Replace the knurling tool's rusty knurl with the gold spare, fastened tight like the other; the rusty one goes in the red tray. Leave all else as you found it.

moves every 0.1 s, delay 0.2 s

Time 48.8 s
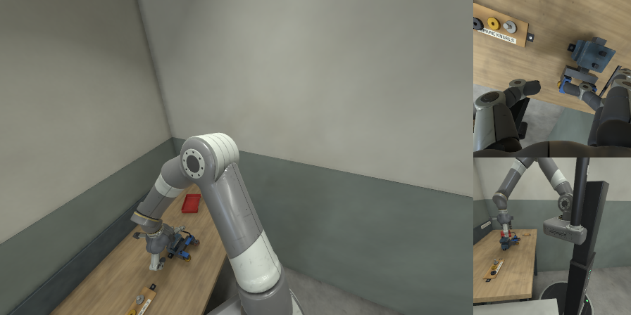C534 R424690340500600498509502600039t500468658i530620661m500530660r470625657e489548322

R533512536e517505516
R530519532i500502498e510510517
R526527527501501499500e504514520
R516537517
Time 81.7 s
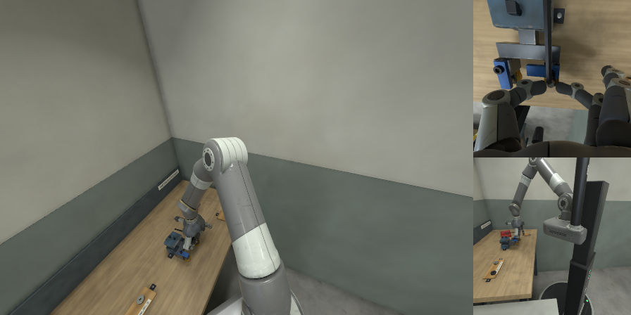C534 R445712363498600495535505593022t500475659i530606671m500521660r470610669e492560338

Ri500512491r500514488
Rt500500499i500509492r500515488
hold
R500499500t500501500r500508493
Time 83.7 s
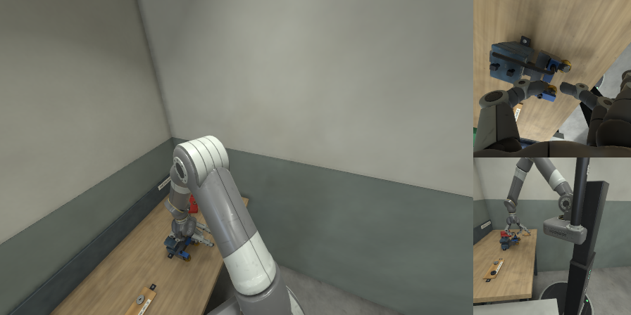C534 R436702358499600500599500487027t500474658i530624657m500524660r470624657e478552320

R498515499500511500500
R499514500
R500509499500500500500
R500503500
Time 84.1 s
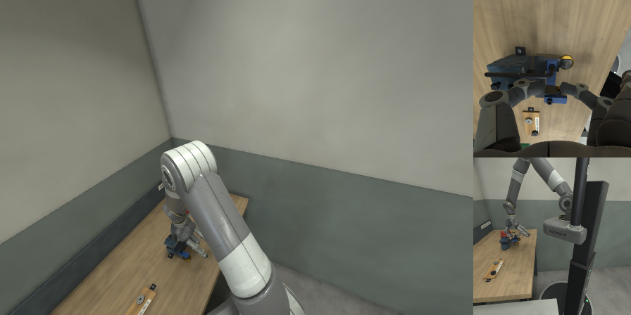C534 R435708357500600500594500466027t500474658i530624657m500524660r470624657e473555320

hold
hold
hold
Rt500504500m500495500
R500500501t500508500m500492500
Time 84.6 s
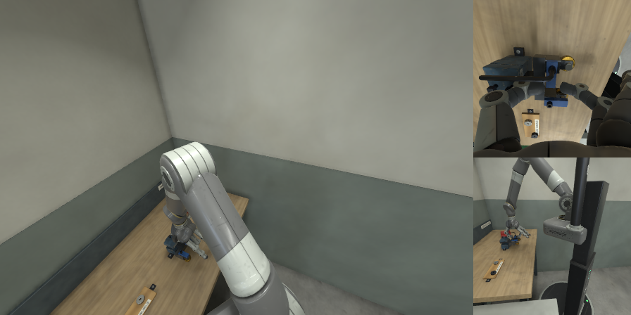C534 R435709357500600500594500466027t500474658i530624657m500524660r470624657e472556320

Rt500502499i500499502m500496498r500499501
Rt500501500i500501500m500497500r500500499
Rt500503500m500495500r500500499
Rt500503500m500496501r500501499
Rt500504500m500495500
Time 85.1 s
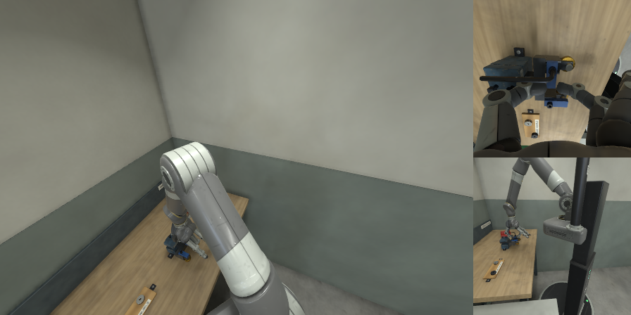C534 R435709358500600500594500466017t500478658i530625656m500518660r470624658e472556321

Rt500504500
Rt500501500m500499500
Rt500503498i500499501m500494497r500497503
Rt500506496i500495504m500489494r500493506
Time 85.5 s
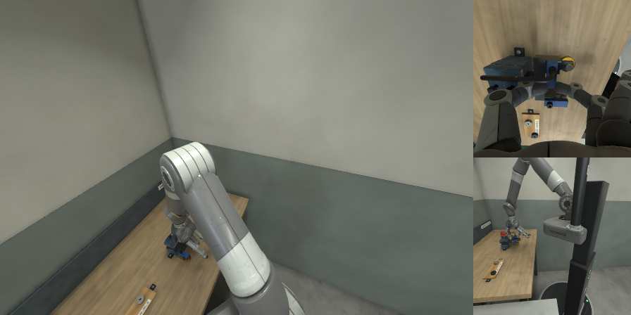C534 R435709358500600500594500466010t500481659i530624658m500515661r470625656e472556321

Rt500507495i500491508m500487492r500493506
Rt500506496m500488493r500492506
Rt500507496i500492506r500492506
R500498500i500492506m500488494r500492506
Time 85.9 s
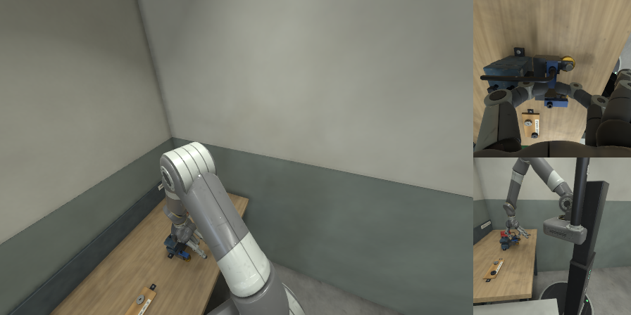C534 R435709358500600500594500466010t500481658i530617664m500514660r470618662e472556321

Ri500492505r500492505
R502498499500494500500i500492505m500489494r500492505
R504499499500488500500t500506496i500495503r500492505
R505499499501483500500i500494503m500490495r500492505
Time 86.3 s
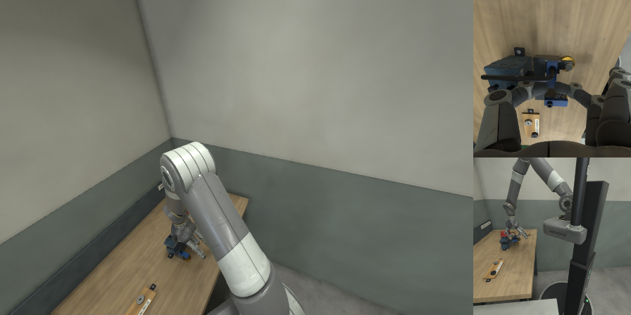C534 R436708357500600500595500470010t500481658i530607670m500514661r470608669e473555321

R506499499500479500500t500506497i500495503r500492505
R507499500500475500500i500495503r500493503e514498510
R508499501500472500500i500495502m500491495
R509499501500470500500i500497501r500497501
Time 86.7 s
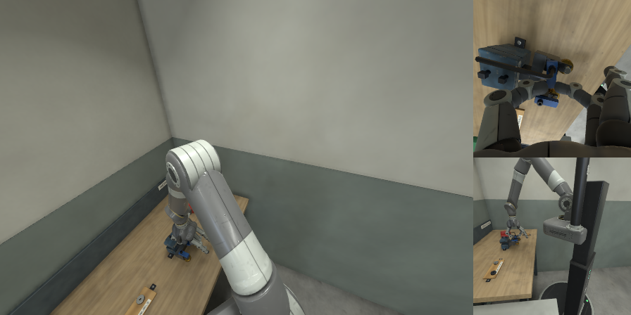C534 R438708357500600500600500501010t500481659i530602674m500514661r470599675e477555323

R509500502500469500500t500505497r500497501
R508500503500468500500i500497501
R507500504500468500500i500496502m500492496
R507500505500470500500
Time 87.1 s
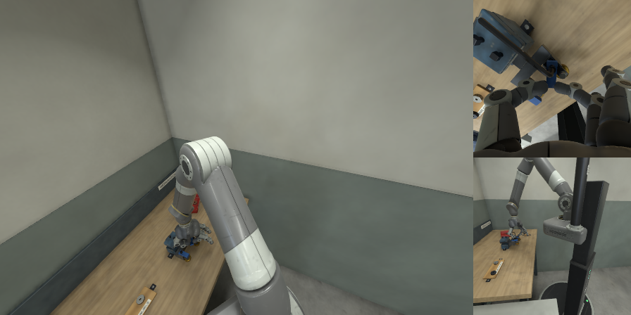C534 R441708358500600500591500542010t500481659i530598675m500514661r470596676e481554326

R506500505500472500500i500498501
R504499505499475500500
R503499504499477500500
R502500504500481500500e510503508
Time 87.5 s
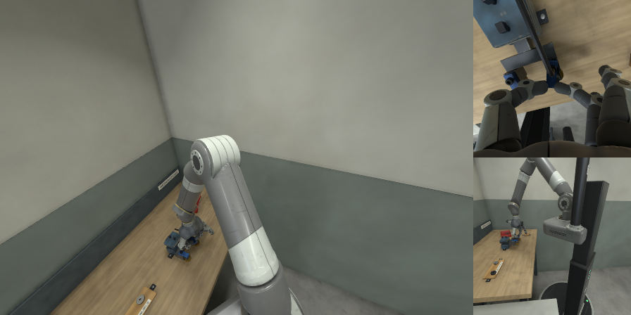C534 R444708360500600500563500578010t500481659i530595677m500514661r470594676e487555330

R502500503500486500500
R501501501500491500500
R500502500
R500502500500499500500
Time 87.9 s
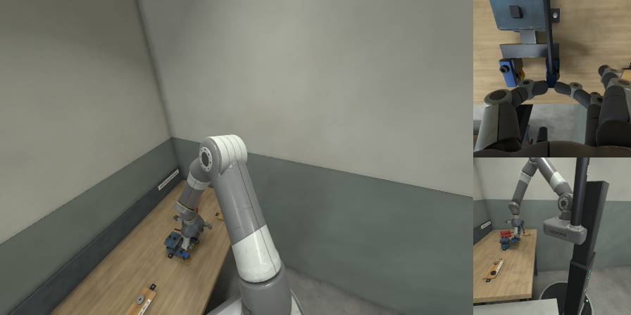C534 R445708362500600500539500592010t500481658i530594677m500514661r470594676e491556334

R500502500
R500501501
R500501501
R501501502
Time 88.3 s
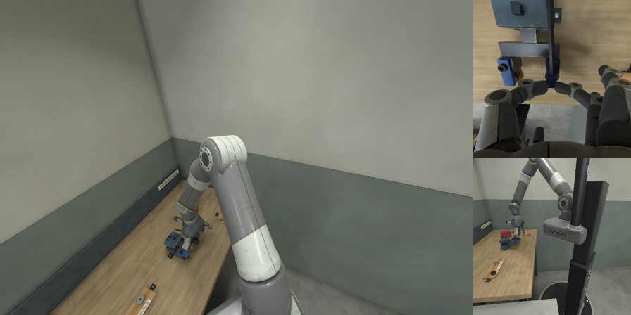C534 R445709362500600500538500593010t500481658i530594677m500514661r470594676e491556334

R501501503500499500500
R501501503500498500500m500491495
R501500502500498500500
R501500501500498500500
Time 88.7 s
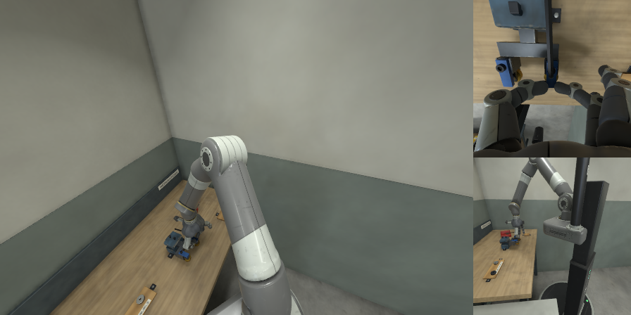C534 R445709363500600500537500593010t500480658i530594677m500514661r470594676e491557335

R501500501500498500500
hold
R500501500
R500501499500501500500
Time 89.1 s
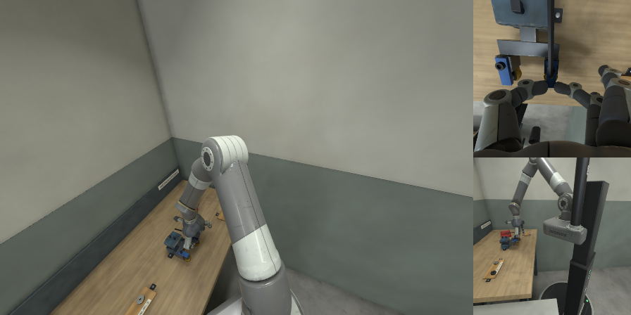C534 R446709363500600500534500594010t500480658i530594677m500514661r470594676e492557335

R500500498500502500500
hold
hold
hold
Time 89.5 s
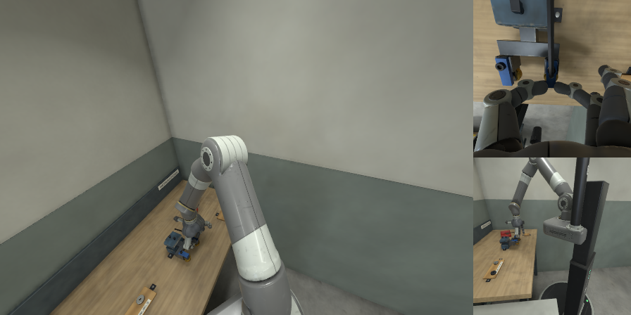C534 R445709363500600500535500594010t500480658i530594677m500514661r470594676e491557335

R499501500t500503499m500496498
Rt500501500m500499500
Rt500498500m500502500
Rt500497500m500503500
Rt500495500m500505500
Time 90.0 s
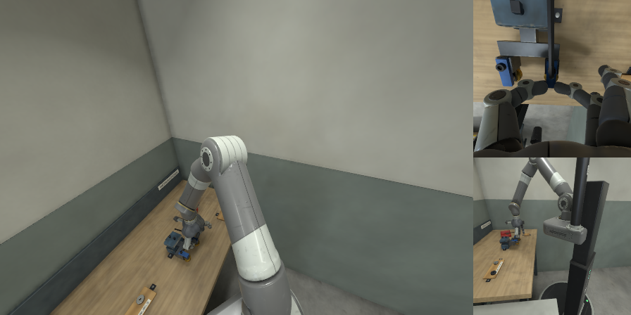C534 R445709363500600500535500594010t500480659i530594677m500514661r470594676e491557335

Rt500493500i500509496m500509500r500509496
Rt500496500i500517491r500519490
Rt500498499i500523486r500520489
Ri500520486r500518488
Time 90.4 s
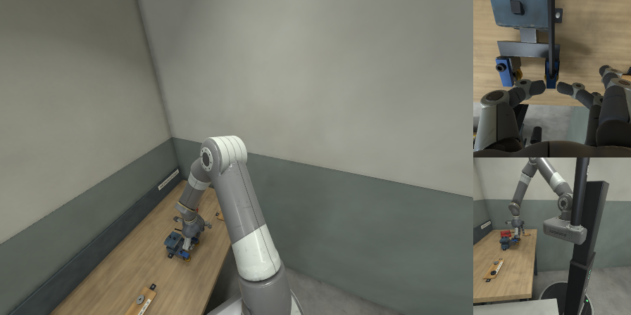C534 R445709363500600500535500594024t500474659i530602673m500521661r470602673e491557335

Rr500513490
R501498500i500508493r500509492
R501496500i500505496r500506495
R500493500
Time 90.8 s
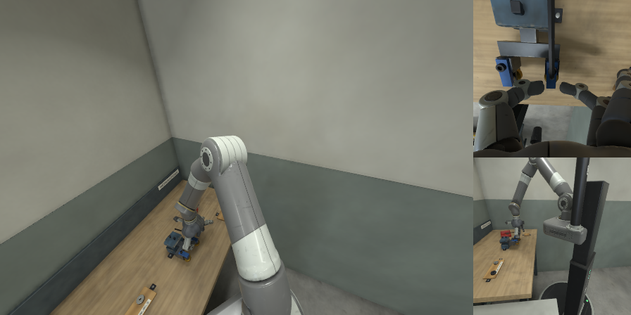C534 R445709363500600500535500594026t500474657i530621660m500524661r470621660e491557335

R500489500
R500487500
R500486500
R500489500
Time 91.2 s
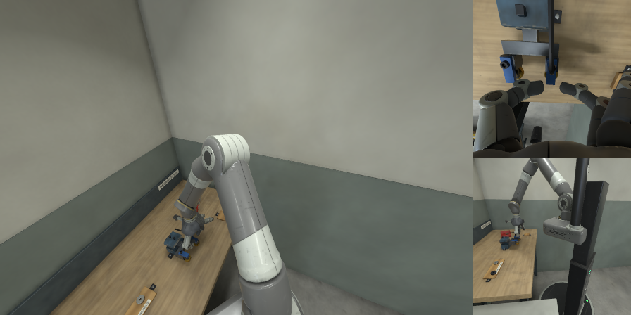C534 R445705363500600500535500594026t500474658i530625657m500524661r470625657e493554333

R500495500
hold
hold
Ri500494505r500502498
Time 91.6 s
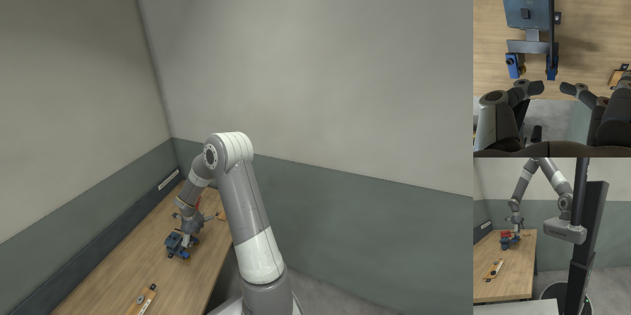C534 R445702363500600500535500594026t500474658i530624657m500524661r470624657e494553331

Ri500489509
Ri500489509
Ri500489508
Ri500491506
Ri500494504
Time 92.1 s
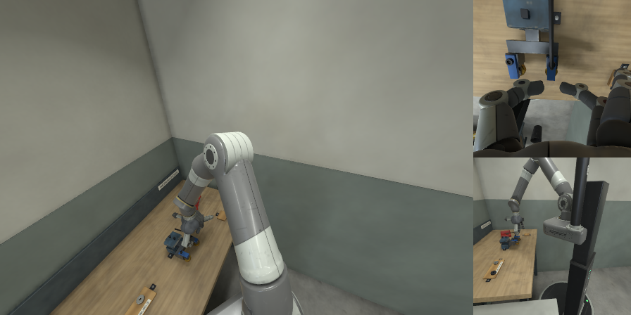C534 R445702363500600500535500594026t500474658i530613666m500524661r470626655e494553331

Ri500495503
Ri500495503
Ri500496502
Ri500497501
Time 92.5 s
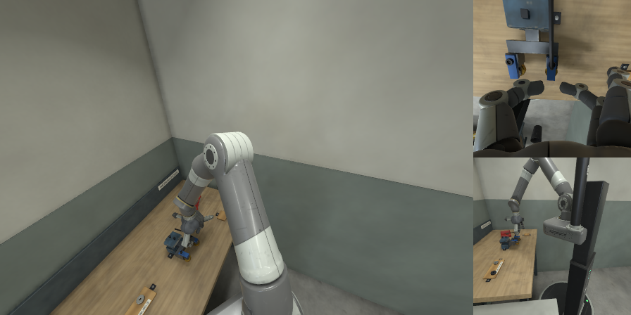C534 R445702363500600500535500594026t500474658i530606671m500524661r470626655e494553331

Ri500497501
Ri500497501
R500499500i500495502
R499495499i500495502
R498491498i500495502
R496487495499500499500i500495502
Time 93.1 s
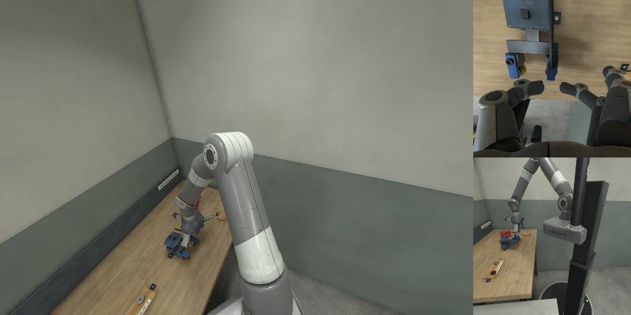C534 R445702363500600500535500594026t500474658i530600674m500524661r470626655e494553331

R494484492497499499500i500495501
R491482489496499499500i500496501
R490481487495500498500i500496501
R487482484494500498500i500495501
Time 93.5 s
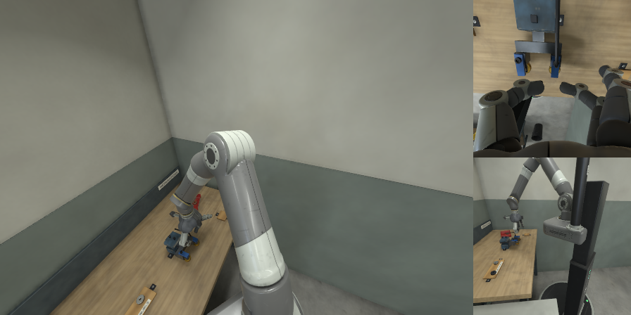C534 R444696361501600498535502594026t500474658i530594676m500524661r470626655e496550329

R484484482493499498500e499500500
R483487480493499498500i500495501e497502502
R483489480493500497500i500495501e494504503
R484493480493500497500
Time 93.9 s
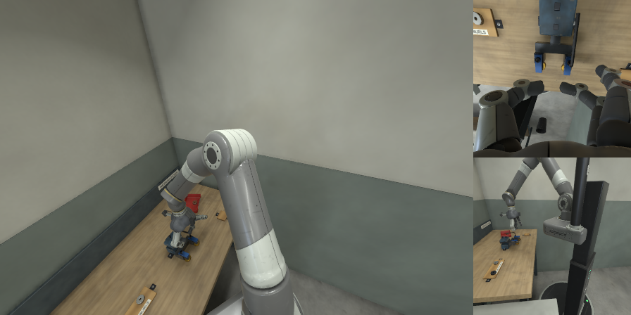C534 R437688352504599488534510593026t500474658i530587677m500524661r470626655e495549327

R485497481493499498500i500496501
R487504484494499499500i500496500
R490509488495500499500i500496500
R494512492i500497500
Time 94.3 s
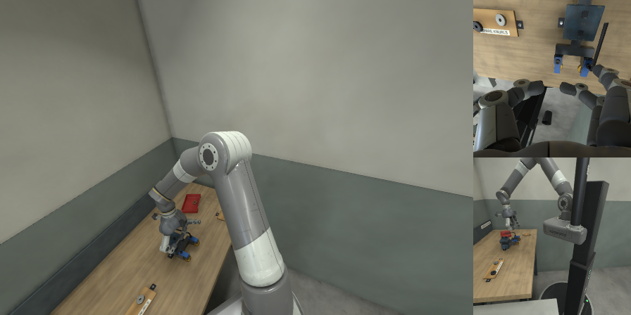C534 R431685344508598480534517593026t500474658i530583678m500524661r470626655e492551328

R497511497499500500500i500498500
R499510499499500500500
R500508500
R500506500
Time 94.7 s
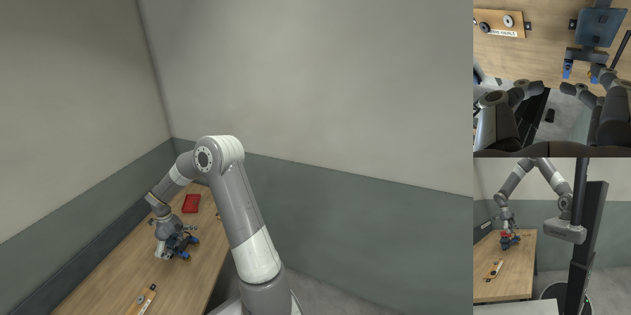C534 R428690340509596475534521592026t500474658i530579678m500524661r470626655e488555332

R500503500
R500501500
hold
hold
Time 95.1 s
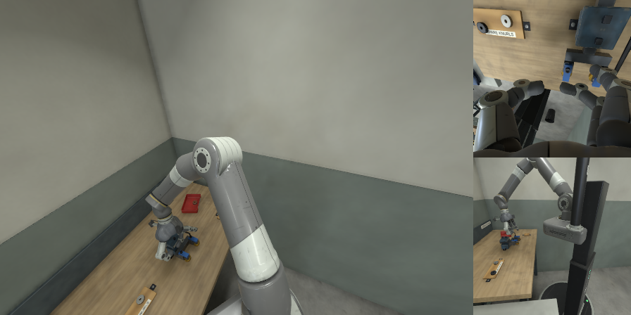C534 R428692340509596475534521592026t500474658i530578678m500524661r470626655e487556333

R500500508
R500501517
R502501524
R507500526
R518500525i500501500
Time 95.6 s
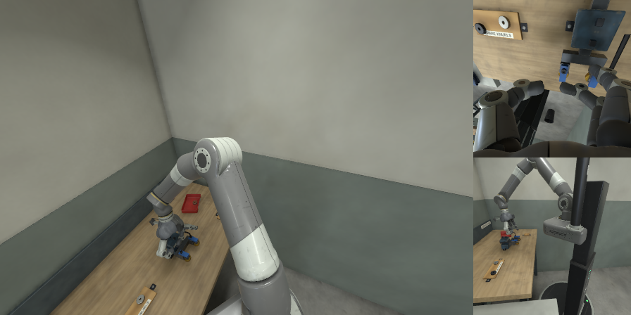C534 R428692345509596475534521592026t500474658i530578678m500524661r470626655e488558335

R529500520
R536500507i500502500
R538500490e522486493
R528500473e516484488
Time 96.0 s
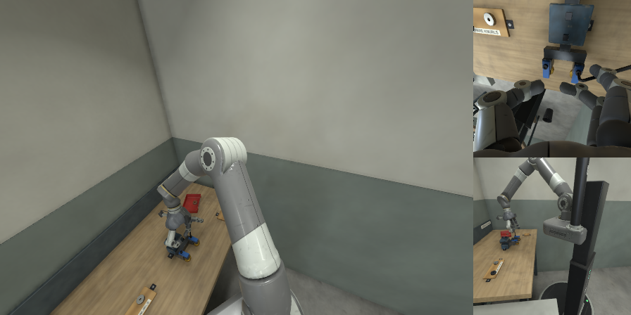C534 R437693355509596475534521592027t500474660i530579678m500524661r470626655e494557336

R513500463e505485484
R493500462i500498500e493491487
R476500468i500497500e485499492
R465500484e480507500
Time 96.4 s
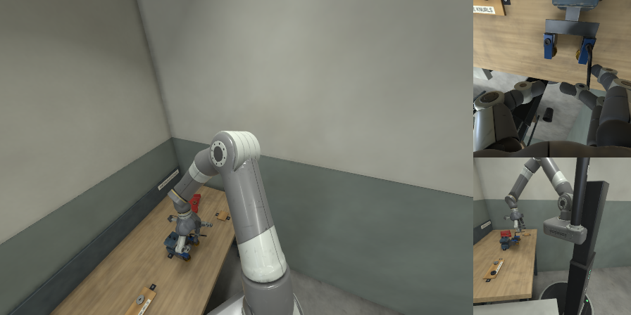C534 R446693343508596475534521592025t500475656i530580678m500524661r470626655e497551330

R461500502i500497500e478514507
R467500521e483517513
R479501534i500499500e491518516
R500501539i500502500
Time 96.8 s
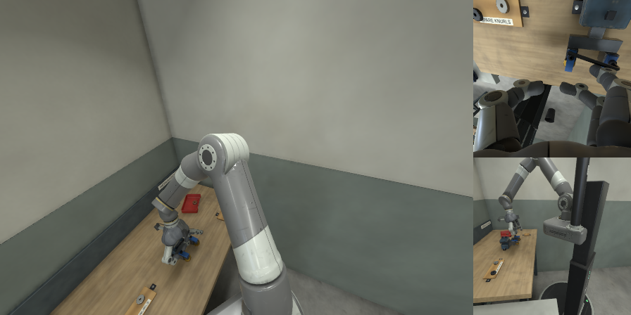C534 R432693339509596475534521592026t500474657i530577678m500524661r470626655e489556333

R519500536i500504500
R533499522
R539500505i500504500
R536500485
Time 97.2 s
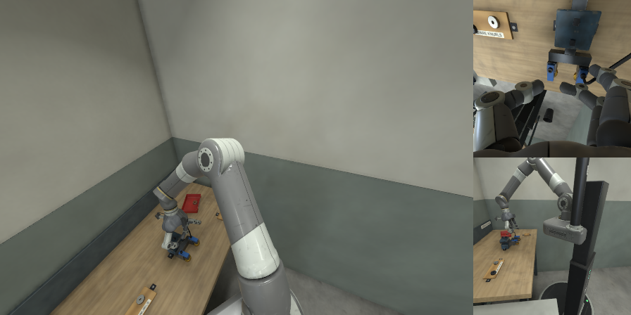C534 R434693354509596474534521592027t500474659i530578678m500524661r470626655e492558337

R526500470i500501500
R508500462i500498500
R489500462i500496500e493493489
R472500473e485502497
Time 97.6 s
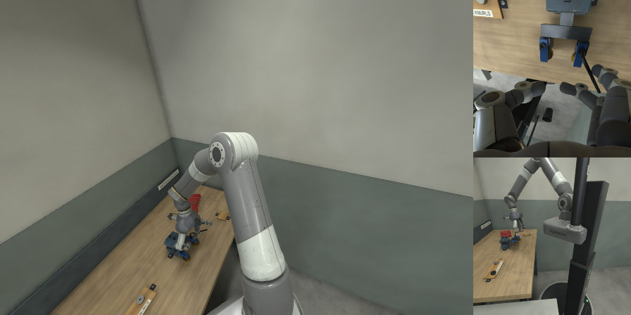C534 R447693346508596475534521592025t500475656i530582678m500524661r470626655e497551331

R463500488i500496500e479509503
R462500507i500496500e480515509
R469500524
R486501536i500499501
